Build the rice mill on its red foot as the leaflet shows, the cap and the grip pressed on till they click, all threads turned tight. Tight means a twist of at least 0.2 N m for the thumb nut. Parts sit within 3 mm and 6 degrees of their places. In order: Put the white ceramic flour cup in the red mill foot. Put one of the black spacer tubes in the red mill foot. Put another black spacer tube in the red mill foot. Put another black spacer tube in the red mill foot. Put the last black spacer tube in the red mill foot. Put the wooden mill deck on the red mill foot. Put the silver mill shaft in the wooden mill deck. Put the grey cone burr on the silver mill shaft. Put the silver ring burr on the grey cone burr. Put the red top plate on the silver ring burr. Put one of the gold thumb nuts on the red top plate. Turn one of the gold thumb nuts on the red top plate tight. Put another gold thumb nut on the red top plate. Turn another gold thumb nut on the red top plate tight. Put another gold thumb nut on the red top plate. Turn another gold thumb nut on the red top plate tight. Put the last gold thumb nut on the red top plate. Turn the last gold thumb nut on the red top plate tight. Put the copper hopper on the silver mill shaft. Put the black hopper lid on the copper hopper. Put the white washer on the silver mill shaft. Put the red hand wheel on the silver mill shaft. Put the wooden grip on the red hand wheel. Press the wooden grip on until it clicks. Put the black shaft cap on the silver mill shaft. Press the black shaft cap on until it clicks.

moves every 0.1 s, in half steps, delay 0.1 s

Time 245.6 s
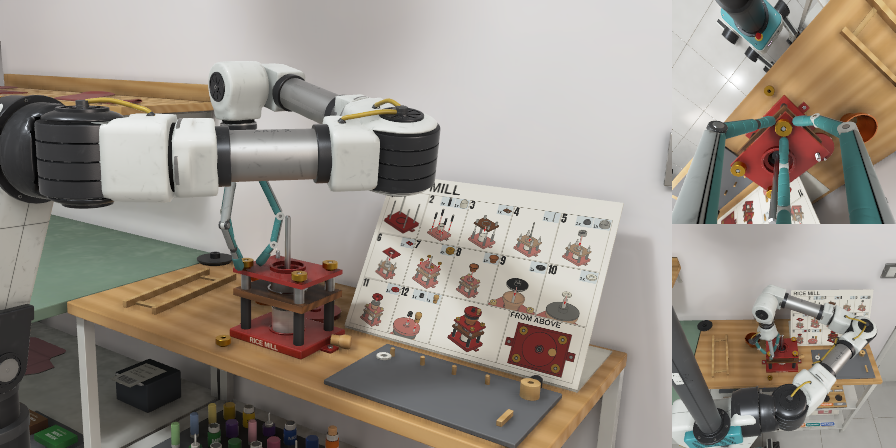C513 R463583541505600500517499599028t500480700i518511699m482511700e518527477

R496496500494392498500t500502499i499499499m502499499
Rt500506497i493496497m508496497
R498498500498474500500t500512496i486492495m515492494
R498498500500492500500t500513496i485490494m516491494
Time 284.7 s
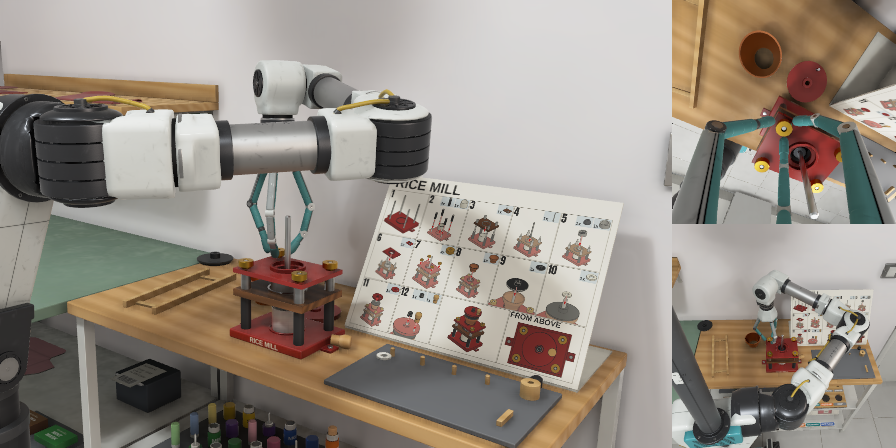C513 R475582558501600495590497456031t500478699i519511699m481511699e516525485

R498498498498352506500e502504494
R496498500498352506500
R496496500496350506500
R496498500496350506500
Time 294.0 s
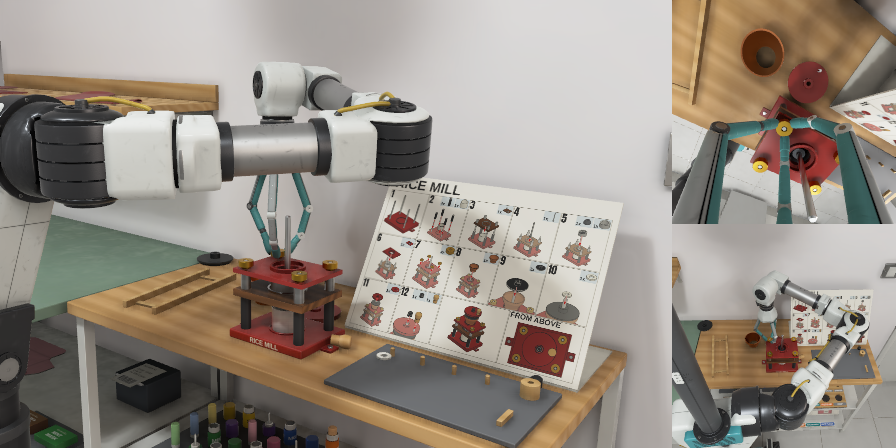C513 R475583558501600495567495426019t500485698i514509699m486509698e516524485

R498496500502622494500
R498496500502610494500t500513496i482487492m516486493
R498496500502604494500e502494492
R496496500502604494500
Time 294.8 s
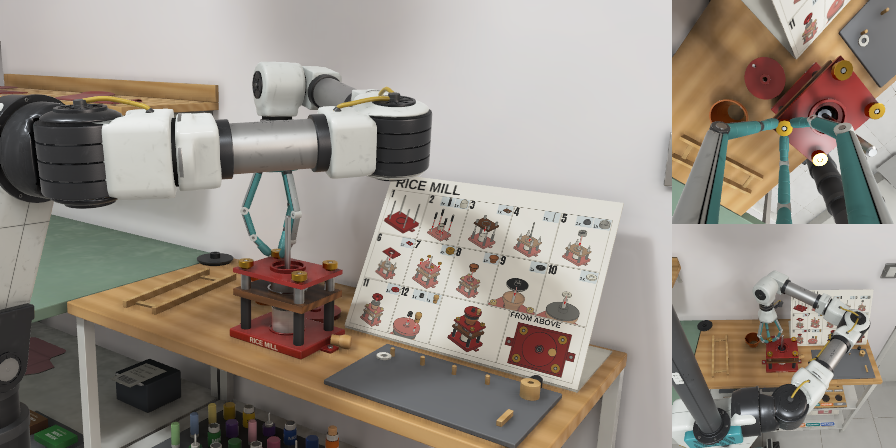C513 R475583558501600496450497413019t500484698i514508699m486508698e516523484

R498496498502602494500e502494492
R498496500500602494500
R498496500500602494500i481489492
R498496500500602496500
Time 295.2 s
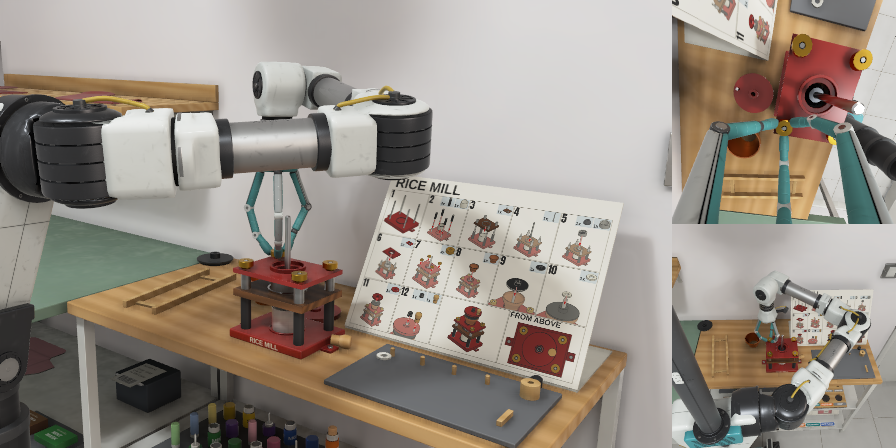C513 R475583558501600496411499454019t500484698i515508699m486508698e516522484

R498496498502602496500
R496496498502602496500i479490491m515489493
R496496496502598494500e502492492
R496498498500490500500i477492491
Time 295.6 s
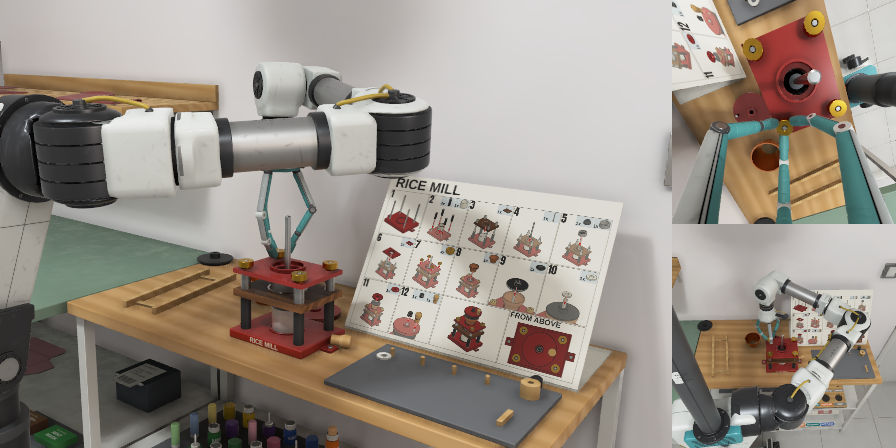C513 R475583558501600496400502508019t500484698i517506699m488508698e516522484

Ri476494491m512487494
hold
hold
Ri478491491m515490494
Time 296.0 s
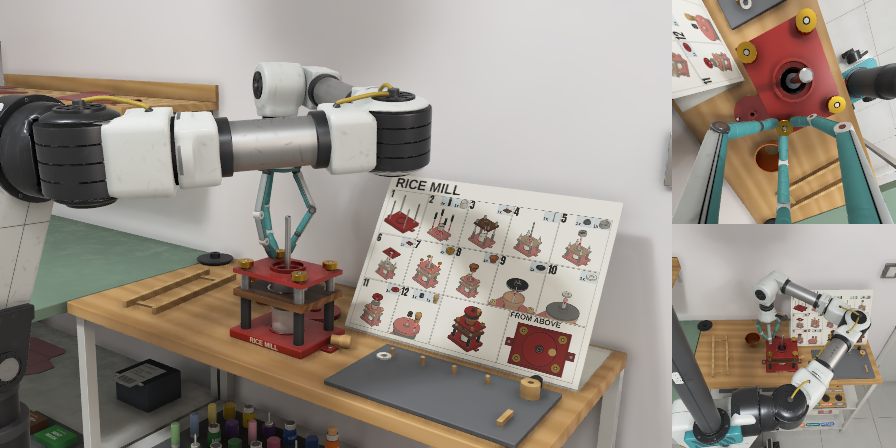C513 R475583558501600496400501498019t500484698i515508699m486506698e516522484

Rt500510497i482492493m512493495
Rt500504499i493497498m505497498
Rt500499500i501500500m499500500
Rt500499500i501501500m499500500
Rt500499500i501501500m499500500
Rt500498500i501501500m498501500
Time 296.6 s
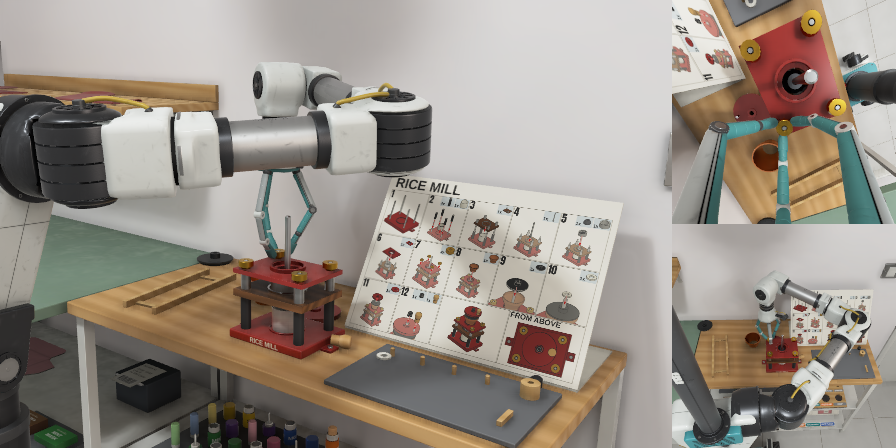C513 R475583558501600496400501497025t500481699i517509699m483507698e516522484

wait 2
R498496500500498500500t500499500i501501500m499502500
R498496500498474500500t500498501i501502500m498503501
R496498498498448502500t500500501i498500500m500502501
R496498498498448502500t500503501i496498500m503499501
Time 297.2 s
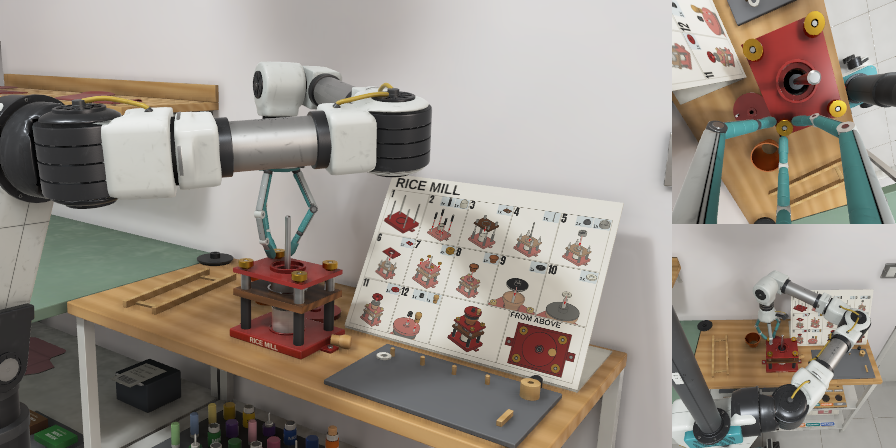C513 R475583558501600496400501491029t500479699i518511699m482510699e516522484

Rt500505500
R496498498500486500500t500501500i499500500m501500500
Rt500507497i491494496m508495496
Rt500511496i486491495m513493495
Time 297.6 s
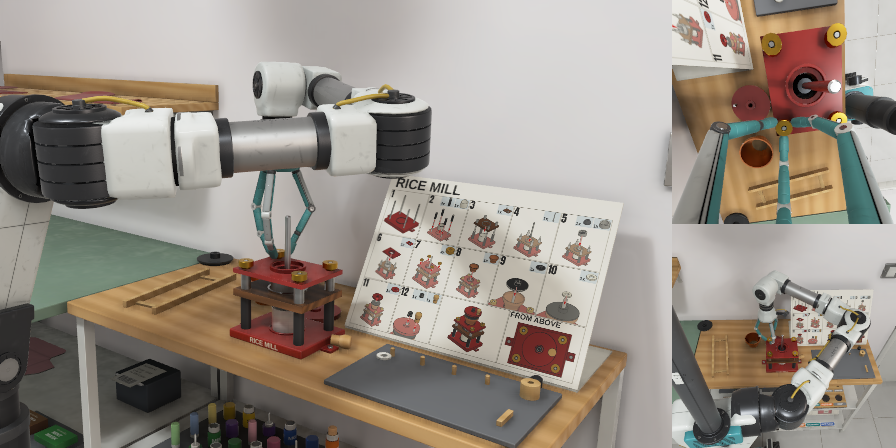C513 R475583558501600495404500472022t500483699i515509699m485508699e516522485

Rt500512496i486490494m513492495
Rt500515495i482488493m517490494
Rt500518494i479486491m520488492
R498496500
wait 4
Ri480485491
hold
R496496500500512498500
R496496500500524498500
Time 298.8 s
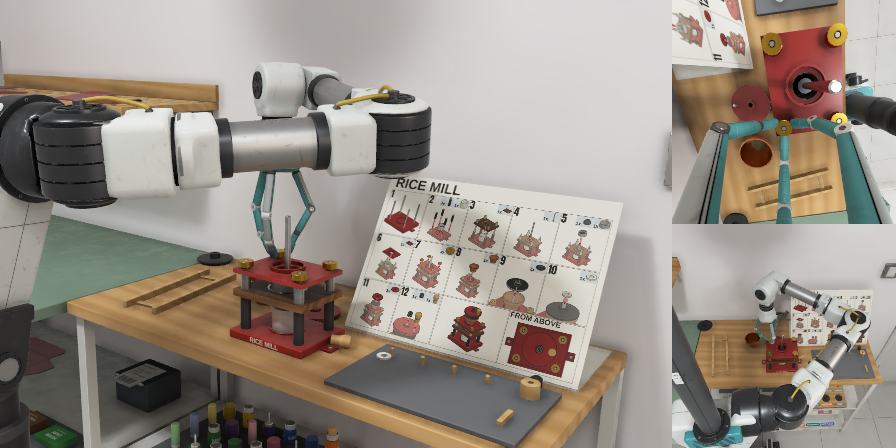C513 R475583558501600495404500473019t500484699i513509699m487508698e516522485

R496496500500536498500
R496496500500540498500i479485491m518487492
R496496500500542498500
R496496500502542498500t500519493i476486489m517484491
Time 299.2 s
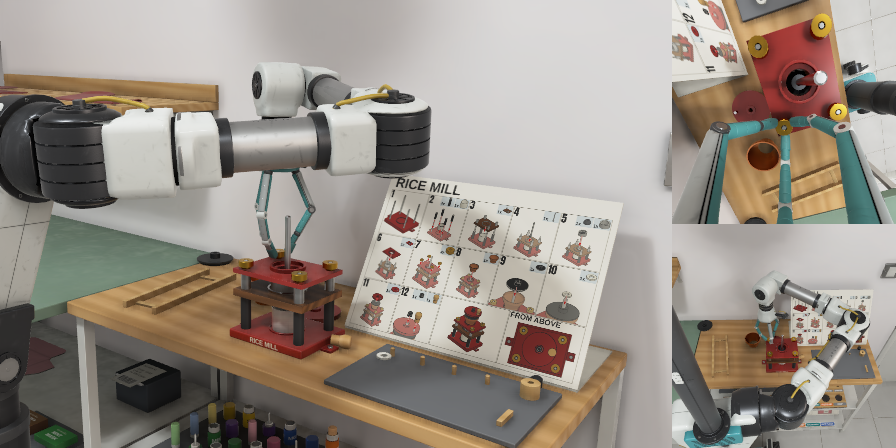C513 R475583558501600495400501493019t500484699i516506699m490509698e516522485

R496496500502542498500t500521492i471486487m519481490
R496496500502542498500t500524490i467486485m520479488
R496496500500542498500t500525490i465486484m520477488
R496496500500542498500i464488484m518476488
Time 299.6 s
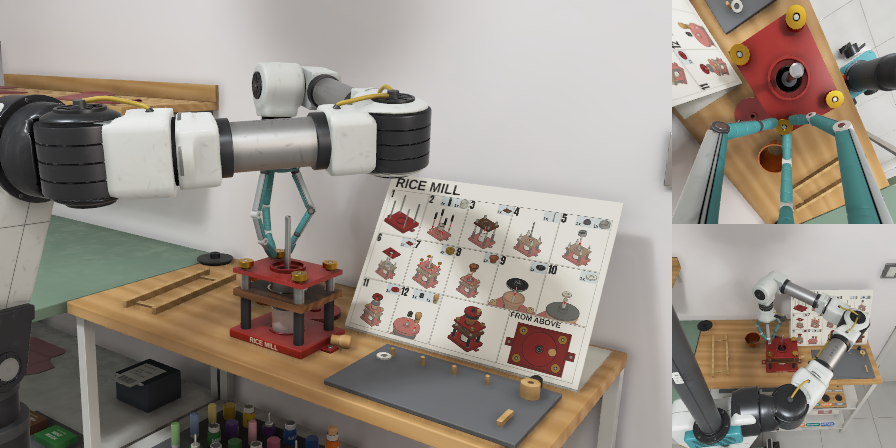C513 R475583559501600496401502516019t500484698i517504699m492510697e516522485

R496496500500534498500i463488483m518475487
R496496500500526498500i463490484m517474488
R496496498500520498500i461491484
R494496498500516500500m521482489
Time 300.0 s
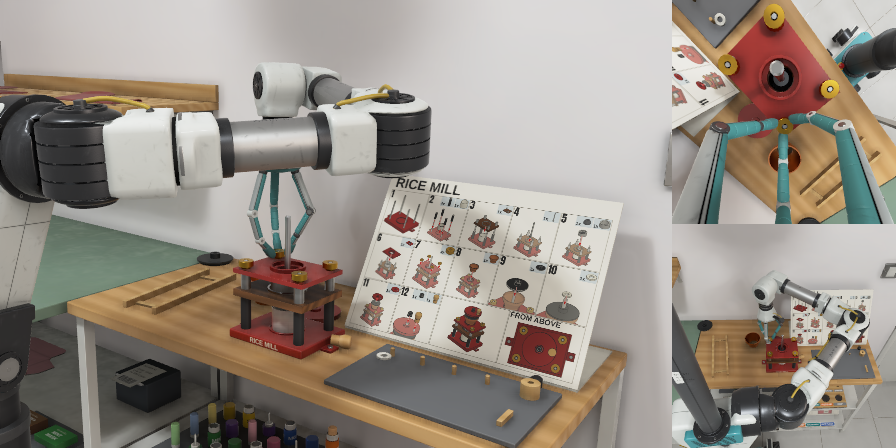C513 R475583559502600495405503532018t500484698i518504699m489504697e516522486

R494496498500516500500
R494496498500514500500t501524490i460492483m521483489
R494496500500514498500
R496498498500496500500t501524491i459493483
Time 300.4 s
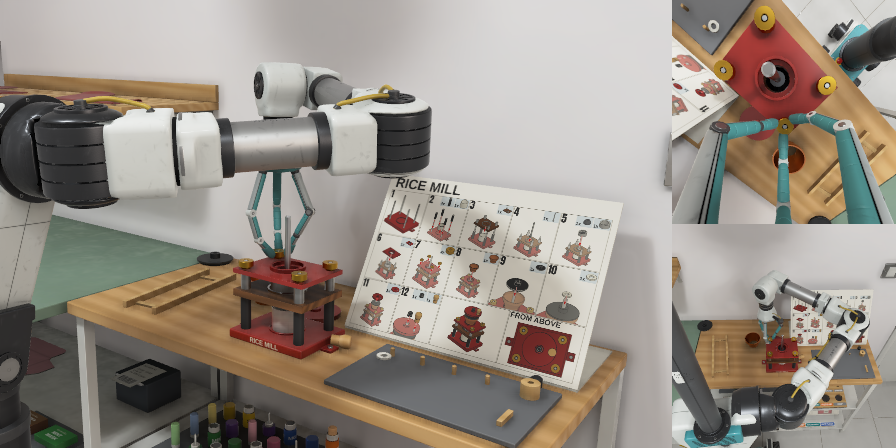C513 R475583559501600495408503538018t500485698i519504699m490505697e516522485

hold
Rt501523491i458494483
hold
Rt501523491
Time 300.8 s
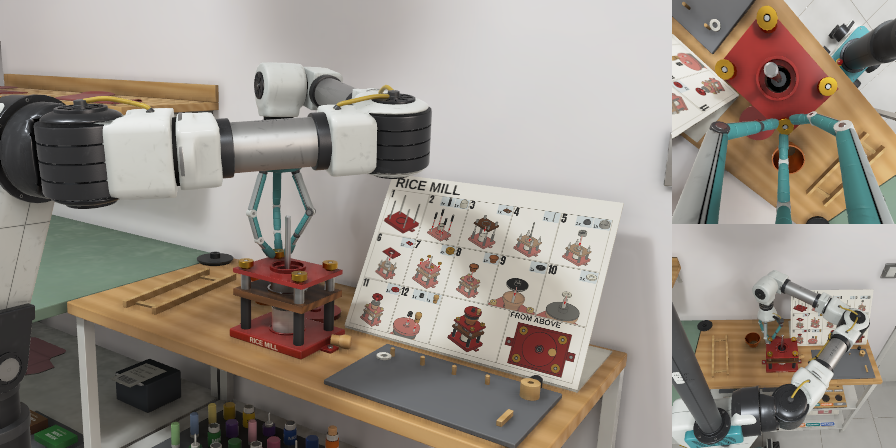C513 R475583559501600495406503535017t500485698i518505699m489505697e516522485

Rt501512496i479494493m511490495
Rt500500501i500499500m501500500
Rt500499500i501501500m499500500
Rt500499499i500502500m498500500
R496498498t500499499i500502500m498501500
Rt500499500i501502500m498501500
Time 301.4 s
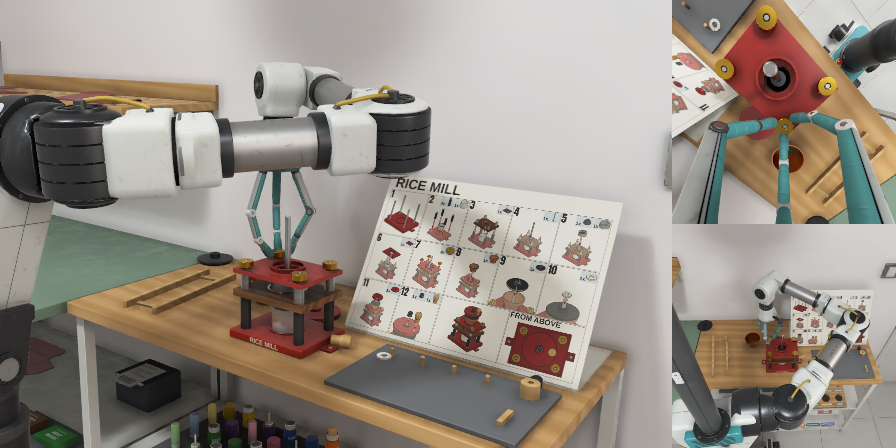C513 R475583559501600495407503536024t500481698i521507699m487507698e516522485

Rt500499500
Ri501500500
R496484500
R496460500
R495448510500494500500t500494501i504504500m493504501
R491456524502486500500t500487501i508508500m487508501
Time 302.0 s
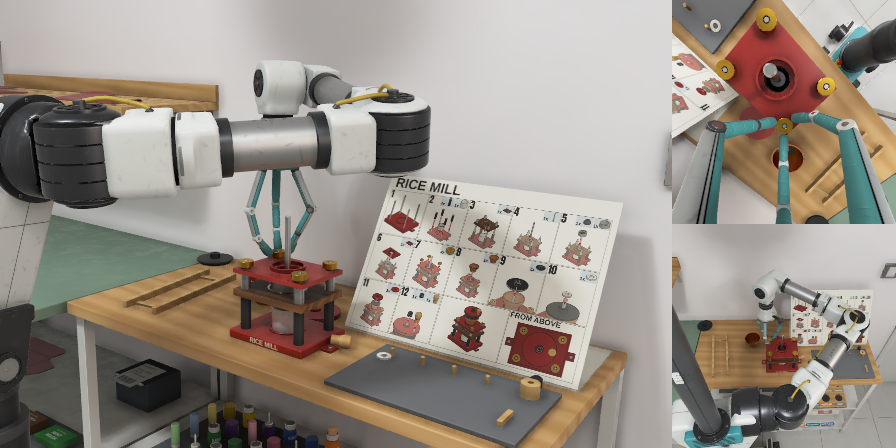C513 R475580559501600495407503535026t500480698i522507699m486507698e516521486

R488476537502478500500t500482501i511511500m483511501
R486496543502474500500t500482501i513511500m483511501
R486510543502472500500t500482500i514510500m483510501
R486520541502474502500t500486500i513508500m486508500
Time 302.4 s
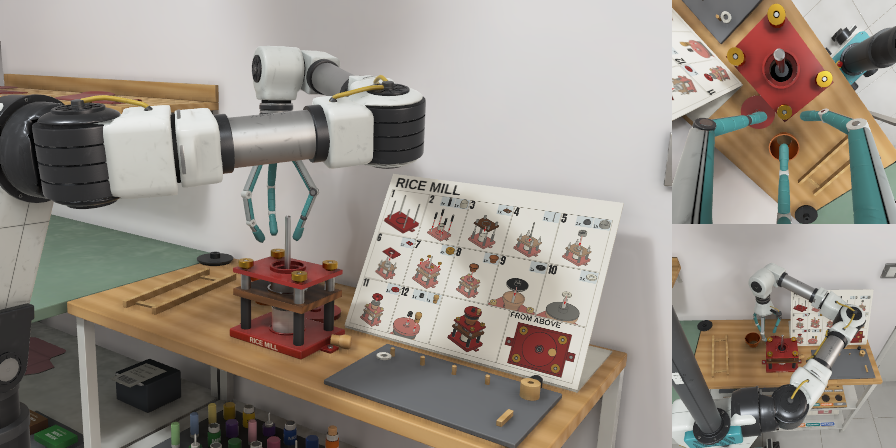C513 R473576564501600496403502525070t500457700i536520699m465520699e514520492

R488524539502474502500i508505500
R488526539502476502500
R488526539502476500500
R486528537502476500500
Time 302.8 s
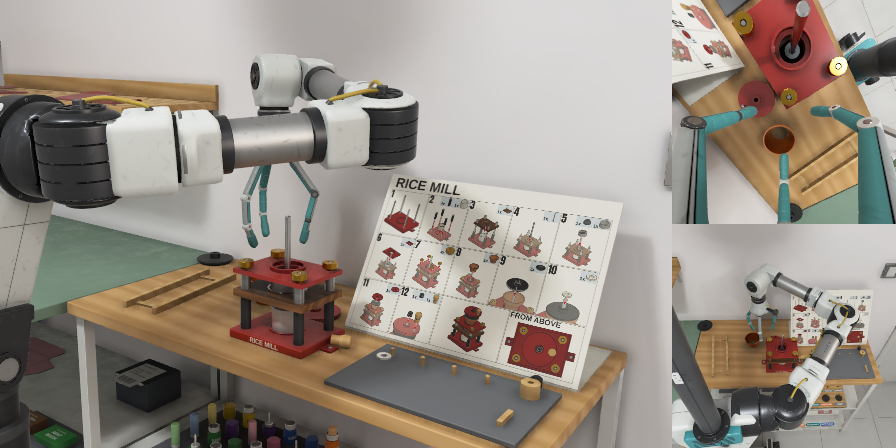C513 R472580570501600497401501512093t500447699i546526700m454527699e513521495

R486528537502476500500
R486528537504476500500
R488526539504478500500
R488526537504478500500
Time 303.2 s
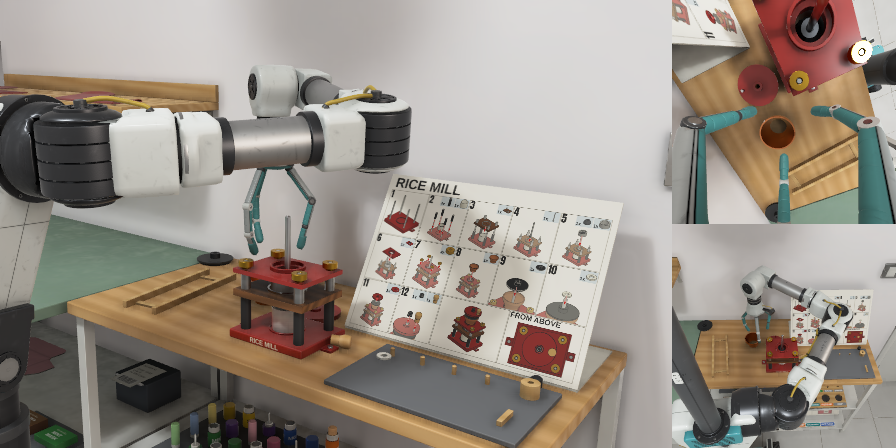C513 R470585577501600498400501497094t500447699i546526700m454527699e511524502

R488528537502478500500
R488528537502476502500
R488526537502478502500
R490524533502478500500
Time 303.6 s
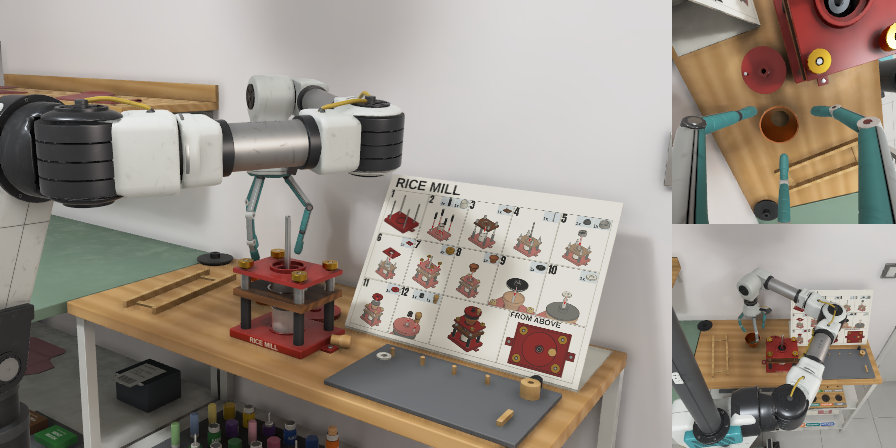C513 R468590583500600499401500484094t500447699i546526700m454527699e508526506

R491518524502484500500
R493510514
hold
hold
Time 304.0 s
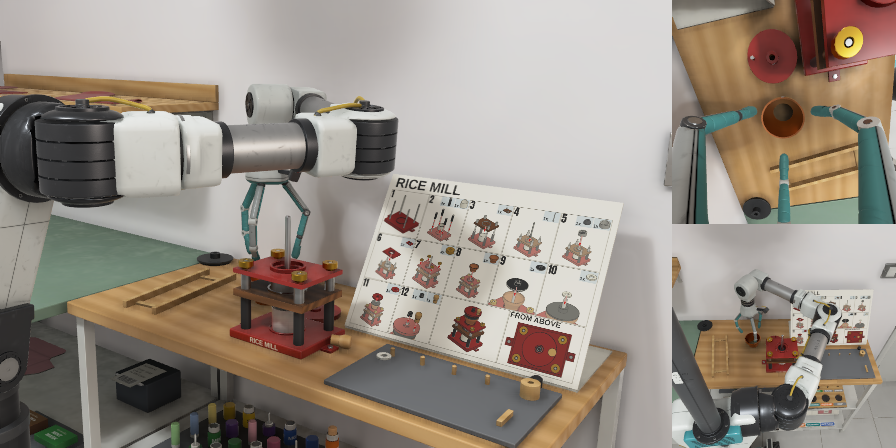C513 R468593587500600500403500476094t500447699i546526700m454527699e507527509

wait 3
R496500500
hold
hold
R498522500
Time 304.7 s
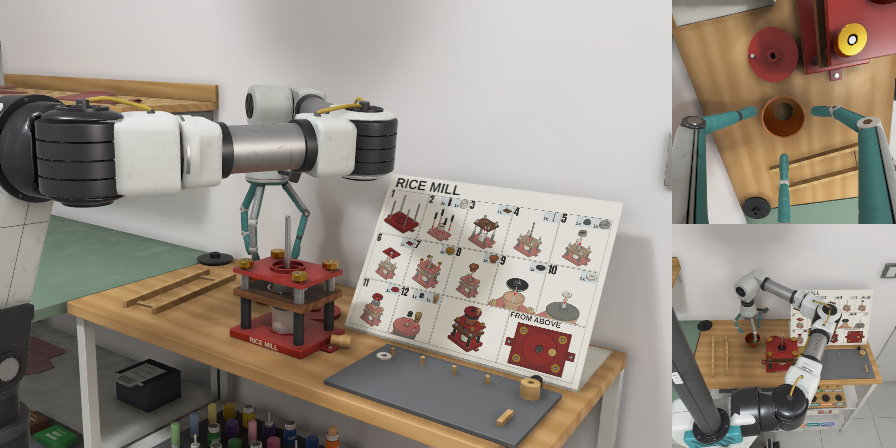C513 R467594588500600500403500476094t500447699i546526700m454527699e507528509

R500544498
R500562498
R500560500
R498544498
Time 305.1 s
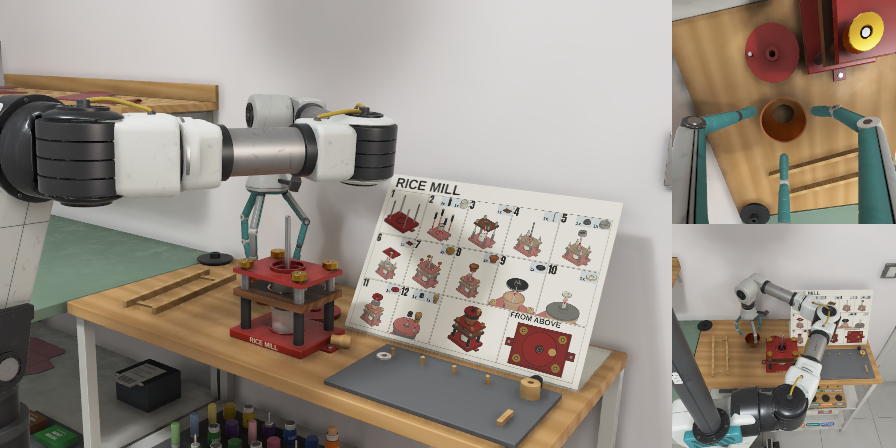C513 R468601588500600500403500476094t500447699i546526700m454527699e507532508

hold
hold
Rt500503500i497499500m503498500
Rt500505500i496498500m505497500
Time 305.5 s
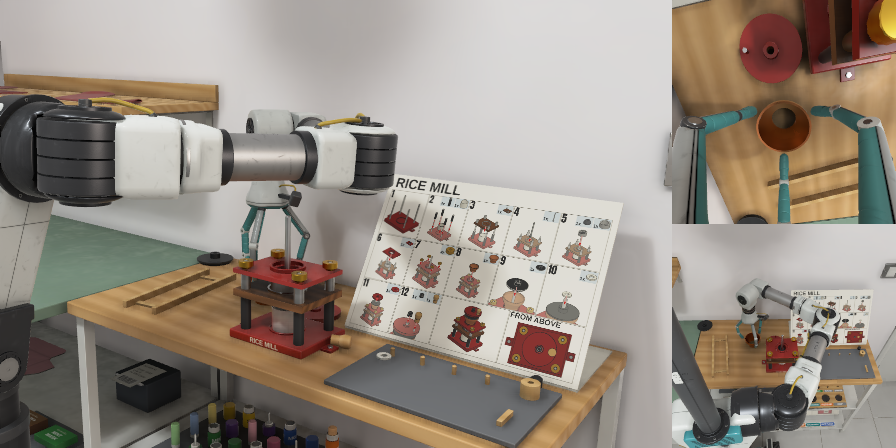C513 R468605587500600500403500476093t500447699i546526700m454527699e507533508

Rt500505500i496498500
Rt500505500i496498500m504497500
Rt500505500i496498500m504497500
Rt500505500i496497500m504498500
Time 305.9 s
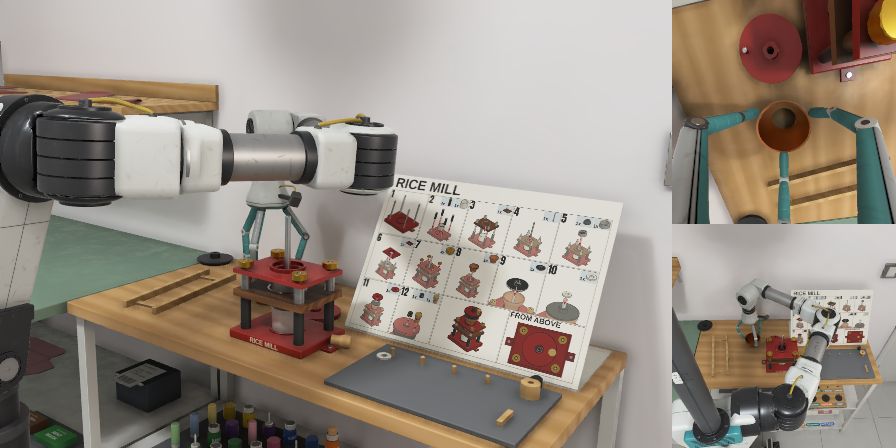C513 R468605587500600500403500476081t500453700i541524700m460523699e507533508

Rt500502500i498499500m502499500
Rt500506499i492495499m508496499
Rt500509499i488493499m512493499
Rm511493499
hold
Ri489493498
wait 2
R498472496
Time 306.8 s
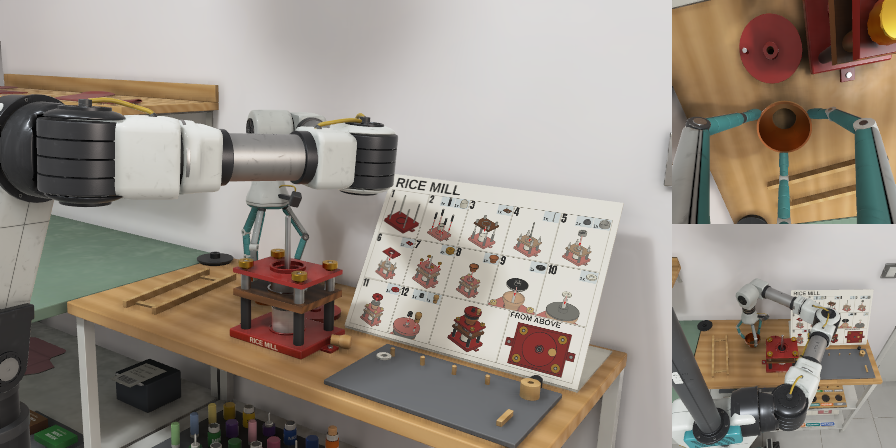C513 R468605587500600500403500476078t500455699i540523699m461522699e507533508

R500446490e507470488
R505410472500498500500
R510390451500496500500
R513378437
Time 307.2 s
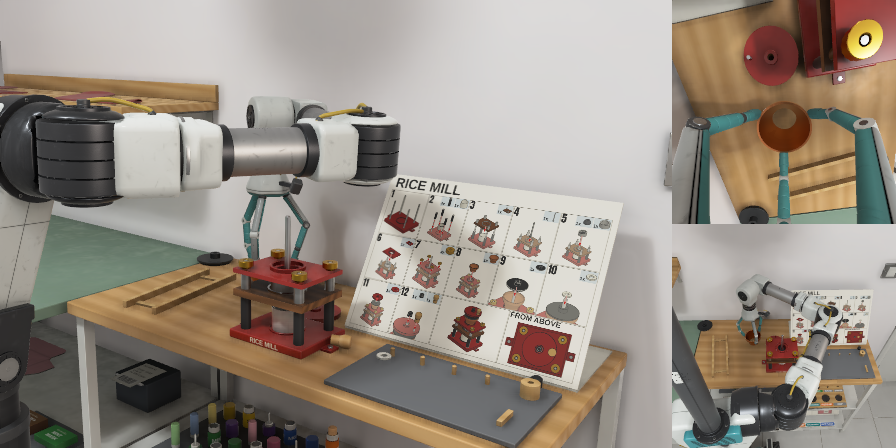C513 R469594584500600500403500475078t500455699i540523699m461522699e509527505

R515374429500496500500
R516374427500496500500
R516374425
R518378419498496500500e517440431
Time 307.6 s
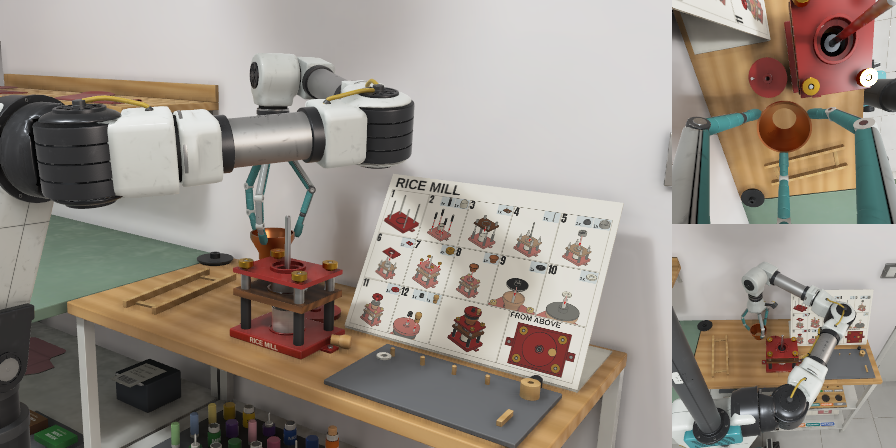C513 R472574573500600501404500473078t500455699i540523699m461522699e513519495

R520384413498494500500e514436421
R521390407e512432411
R521394403498494500500e509434401
R523402397498494500500e505438394
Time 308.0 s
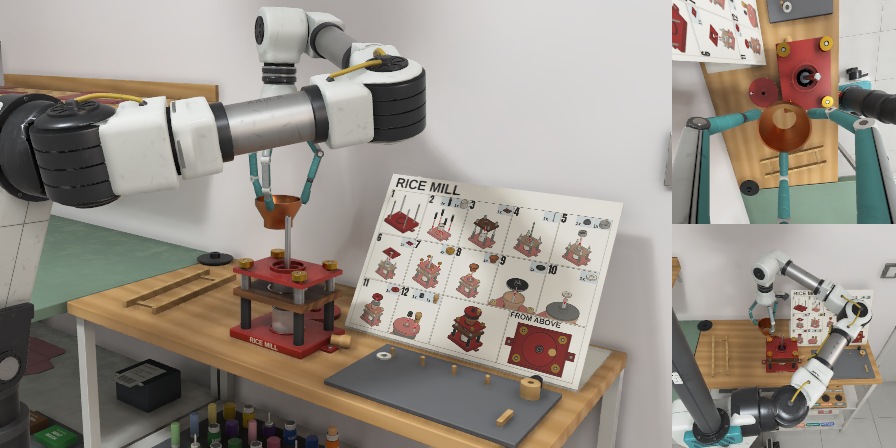C513 R476556558500600501404500470078t500455699i540523699m461522699e515508482

R523416397e503456398
R520472411500496500500e507492404
R515534431498496500500
R508592462
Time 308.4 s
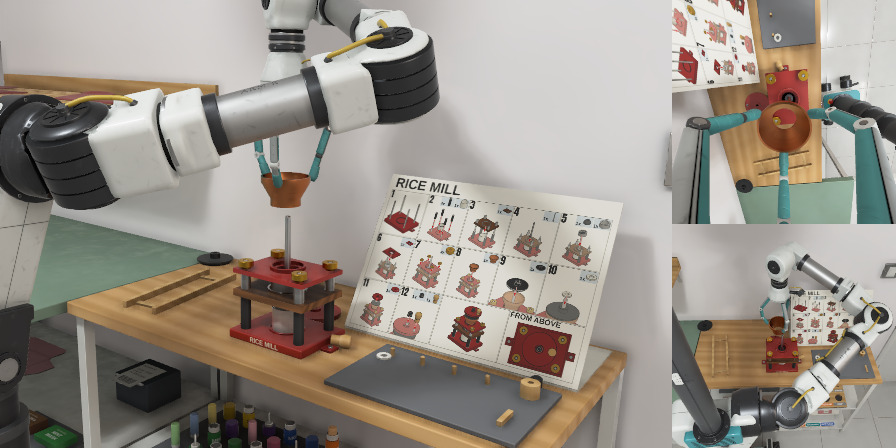C513 R480549544500600501405500468078t500455699i540523699m461522699e516504467

R503616482
R498608494
R496586498
R496550498
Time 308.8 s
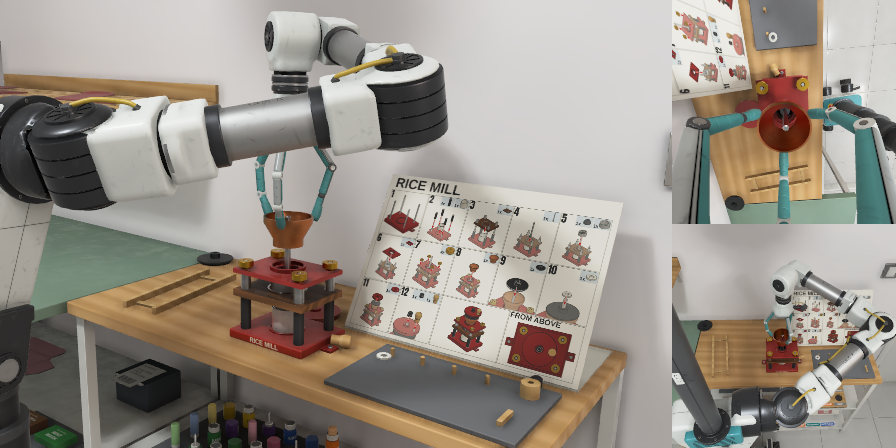C513 R481567541500600500406500467078t500455699i540523699m461522699e517512463

R496524498
hold
R496500500
hold
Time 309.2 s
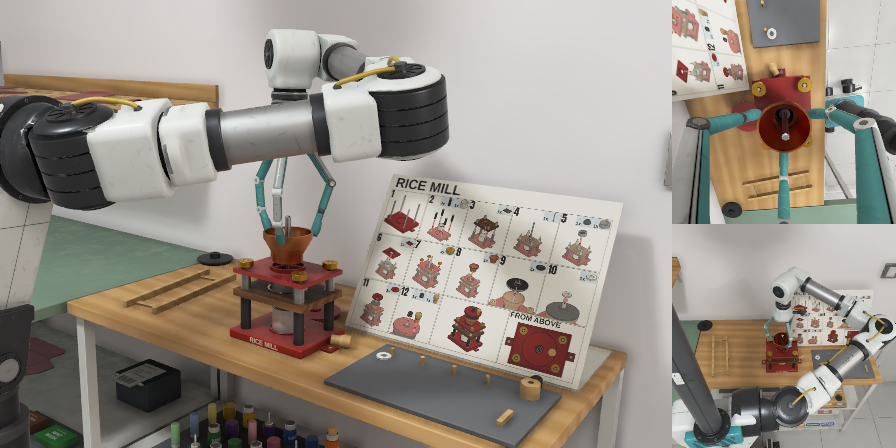C513 R480570541500600500406500467078t500455699i540523699m461522699e518513463

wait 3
R496500498
R496506498
R498510498502500498500
R498510500
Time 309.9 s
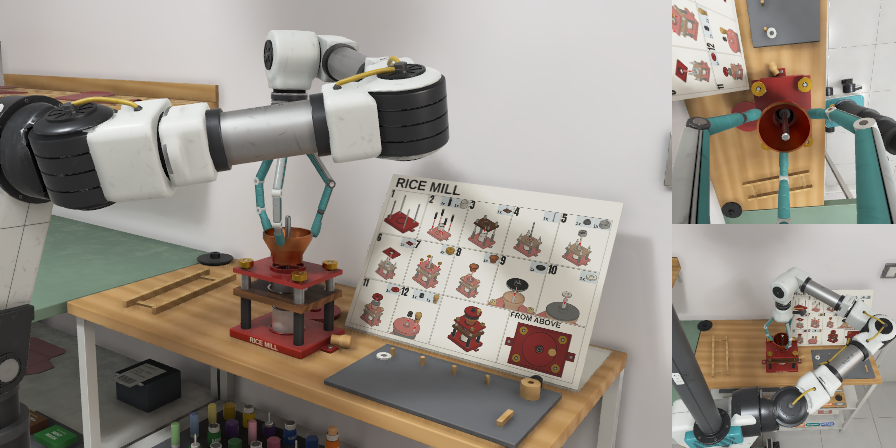C513 R480571541500600500406500467078t500455699i540523699m461522699e518513463

R498510500
R496510498500500500500
R496510498
R496510498i490493499m511495499
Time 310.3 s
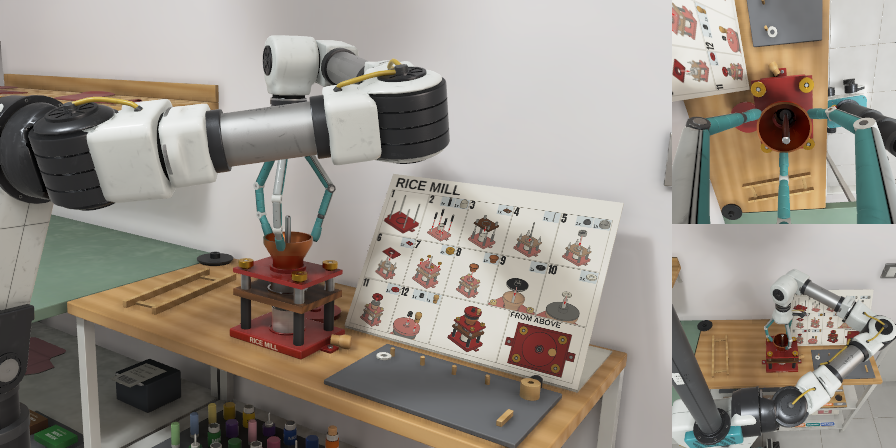C513 R480573541500600500406501467078t500455699i540523699m461522699e518514462

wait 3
Rt500504500i495496500m505497500
R498500500t500499500i499500500m500499500
Ri501501500m499500500
Rt500499500i501501500m499501500
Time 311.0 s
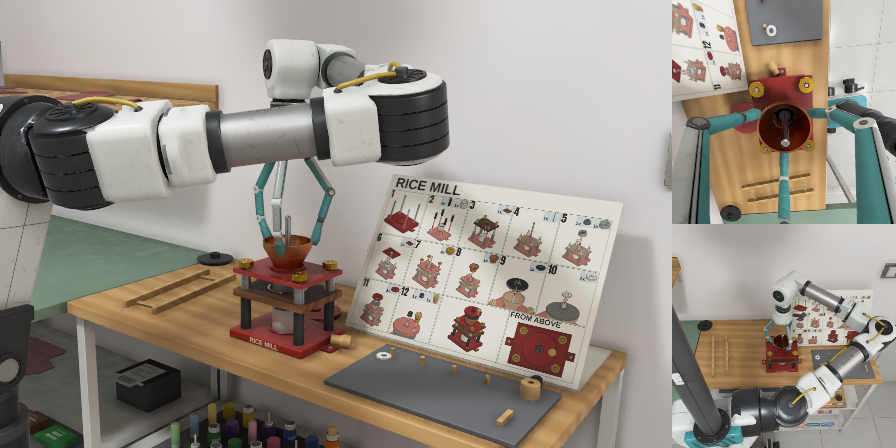C513 R480574541500600500406500467080t500453699i541524700m460523699e518515462

Rt500498500i502501500m498501500
Rt500497500i502501500m498502500
Rt500497500i502501500m497502500
Rm498501500
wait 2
